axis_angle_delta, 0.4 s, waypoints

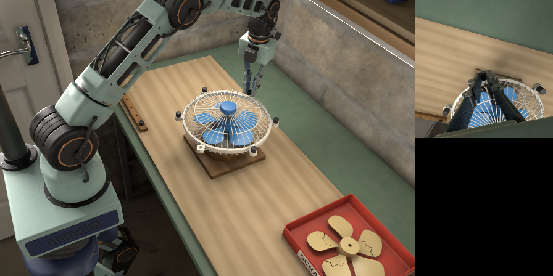R 626 174 169, 1 0 -100, 50 -87 0, 14. Base. Camera 7 -619 913, 36 61 -70, 88 -47 5

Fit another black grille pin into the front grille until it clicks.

position: 0.0 0.0 -1.4; rotation: -0.26 0.96 0.01 0.3; gripper: 0.0
base: 0.0 0.0 0.0
